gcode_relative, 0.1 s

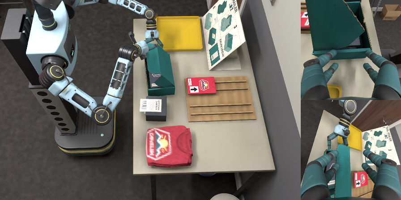R 500 19 1075, 43 67 -61, 80 2 59, 56, tips 19 -36 131, 19 36 131, -19 36 131, -19 -36 131. L 526 129 875, 2 -71 -70, -100 -1 -2, 64, tips 19 40 131, 19 -40 131, -19 -40 131, -19 40 131. Base. Camera 505 -997 2328, 0 48 -87, 100 -3 -2

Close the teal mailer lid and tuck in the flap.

T1 G91 G1 X6.4 Y0.9 Z-0.1 A-0.3 B2.6 C-0.1 S56.7
T2 G91 G1 X0.0 Y0.0 Z0.0 A0.0 B0.0 C0.0 S49.3
